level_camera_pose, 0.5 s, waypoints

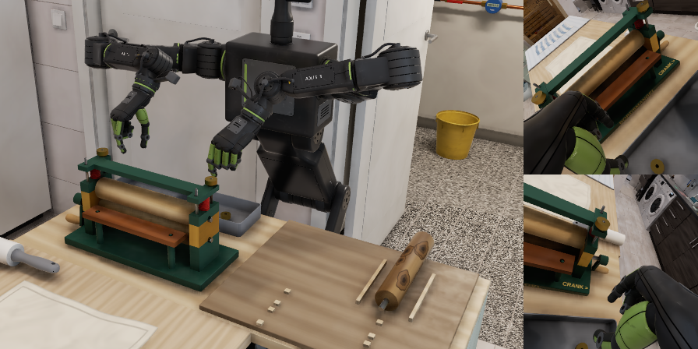R -310 623 1480, 9 99 -12, -75 -1 -66, 26, tips 15 18 124, 16 75 126, 6 43 74, -10 40 66, -21 39 59. L -72 626 1359, -10 99 11, 72 0 70, 27, tips 15 -18 124, 15 -75 125, 6 -44 74, -10 -40 66, -21 -39 59. Base. Camera 1648, 1 42 91, 100 -3 0
R422656620509599488425499434026t500500500i500500500m500500500r500500500l500500500 L482657590490599511572500570027t500500500i500500500m500500500r500500500l500500500 B500500500

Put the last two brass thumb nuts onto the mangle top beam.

R425683628500600500427500431026t499500500 L482684600501600501572499570027t501500500l500500499
